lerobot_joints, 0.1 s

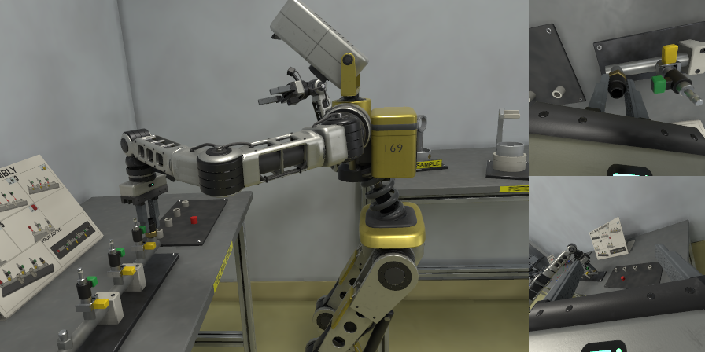R joints 13 41 51 134 -79 82 13, 351 -305 348, 77 63 -7, 58 -74 -34, 110. L joints 84 49 -78 81 -95 97 -163, 516 300 100, 0 0 -100, 25 97 0, 25. Torso joints 386. Base. Camera -28 1153 472, 26 -93 -27, -96 -25 -7
{"right_j1.pos": 13.0, "right_j2.pos": 41.2, "right_j3.pos": 50.5, "right_j4.pos": 133.8, "right_j5.pos": -79.1, "right_j6.pos": 81.6, "right_j7.pos": 12.7, "right_grip.pos": 100, "left_j1.pos": 84.3, "left_j2.pos": 48.5, "left_j3.pos": -77.8, "left_j4.pos": 80.6, "left_j5.pos": -95.1, "left_j6.pos": 97.1, "left_j7.pos": -163.3, "left_grip.pos": 22, "t1.pos": 386.0, "forward.pos": 0.0, "left.pos": 0.0, "turn_left.pos": 0.0}

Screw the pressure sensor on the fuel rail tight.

{"right_j1.pos": 13.0, "right_j2.pos": 41.2, "right_j3.pos": 50.5, "right_j4.pos": 133.8, "right_j5.pos": -79.2, "right_j6.pos": 81.6, "right_j7.pos": 12.7, "right_grip.pos": 100, "left_j1.pos": 84.3, "left_j2.pos": 48.5, "left_j3.pos": -77.8, "left_j4.pos": 80.6, "left_j5.pos": -95.1, "left_j6.pos": 97.1, "left_j7.pos": -163.2, "left_grip.pos": 31, "t1.pos": 386.0, "forward.pos": 0.2, "left.pos": 0.0, "turn_left.pos": 0.0}
